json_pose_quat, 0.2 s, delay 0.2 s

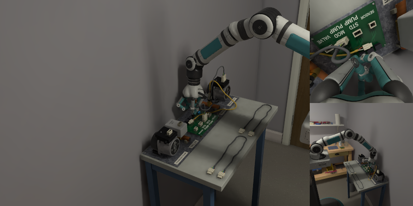R 709 -10 58, -3 20 -98, 99 16 0, 39, tips 0 28 100, -5 2 134, 16 22 108, -16 22 108, -15 -5 147. Base. Camera -16 1241 1010, 52 -68 -52, -82 -56 -9
{"arm": {"position": [0.709, -0.010, 0.058], "rotation": [0.079, -0.645, -0.757, -0.067], "gripper": 0.039, "thumb": [0.000, 0.028, 0.100], "index": [-0.005, 0.002, 0.134], "middle": [0.016, 0.022, 0.108], "ring": [-0.016, 0.022, 0.108], "little": [-0.015, -0.005, 0.147]}, "base": [0.000, 0.000, 0.000]}

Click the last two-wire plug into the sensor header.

{"arm": {"position": [0.710, -0.009, 0.053], "rotation": [0.075, -0.660, -0.745, -0.067], "index": [-0.007, 0.003, 0.133], "middle": [0.016, 0.022, 0.109], "ring": [-0.016, 0.022, 0.109]}}
